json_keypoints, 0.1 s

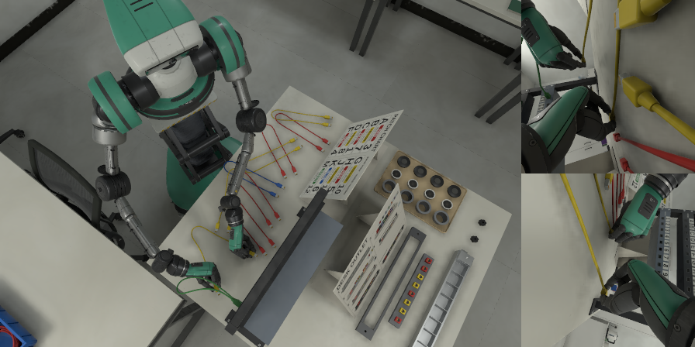R 678 -263 47, 81 -5 -58, 6 100 1, 3, tips 15 33 124, 16 58 126, 6 45 63, -10 43 56, -22 42 51. L 649 -89 13, 74 34 -58, -42 91 -1, 1, tips 15 -35 124, 17 -58 126, 6 -43 72, -10 -40 63, -21 -39 57. Base. Camera 812 -153 1310, -30 20 -93, 57 82 0
{"right": {"points": [580.9, -257.6, 116.9, 677.5, -274.8, 46.9, 678.9, -251.7, 47.0], "thumb": [15.0, 33.5, 124.1], "index": [15.7, 57.8, 125.8], "middle": [6.5, 45.4, 63.1], "ring": [-10.0, 42.7, 56.0], "little": [-21.8, 41.9, 51.0]}, "left": {"points": [559.6, -129.1, 82.8, 644.2, -79.1, 13.1, 653.0, -98.3, 13.2], "thumb": [15.1, -34.7, 123.5], "index": [17.4, -58.0, 125.7], "middle": [6.1, -43.5, 71.9], "ring": [-9.9, -40.3, 63.2], "little": [-21.0, -38.8, 57.1]}, "base": [0.0, 0.0, 0.000]}

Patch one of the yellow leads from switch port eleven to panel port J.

{"right": {"points": [581.1, -257.4, 116.8, 677.8, -273.0, 46.8, 679.1, -253.1, 46.9], "thumb": [16.0, 42.5, 121.5], "index": [16.9, 48.9, 123.0], "middle": [6.5, 45.4, 62.9], "ring": [-10.1, 42.3, 56.1], "little": [-21.3, 41.4, 51.2]}, "left": {"points": [559.5, -128.8, 92.2, 643.6, -78.7, 22.1, 652.1, -96.9, 22.2], "thumb": [16.9, -51.6, 117.4], "index": [19.6, -38.8, 118.1], "middle": [6.1, -43.5, 68.9], "ring": [-9.9, -40.4, 61.3], "little": [-20.1, -39.5, 55.1]}, "base": [-0.1, 0.2, 0.000]}
